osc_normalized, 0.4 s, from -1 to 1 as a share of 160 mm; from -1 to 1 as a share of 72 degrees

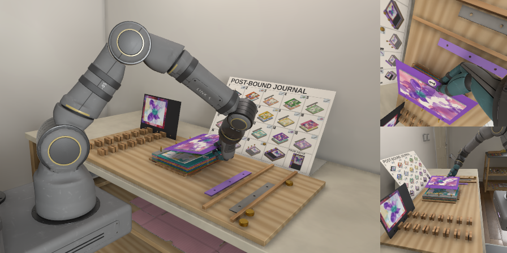R 489 -120 930, 43 87 -22, 3 -26 -97, 0, tips 13 36 104, 18 43 106, 3 44 105. Base. Camera -280 -631 1254, 75 60 -28, 64 -77 5

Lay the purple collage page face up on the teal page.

[0.000, -0.003, -0.001, 0.000, 0.000, 0.000, 1.00, 0.000, 0.000, 0.000, 0.000, 0.000, 0.000, 0.000, 0.000, 0.000, 0.000, 0.000, 0.000]
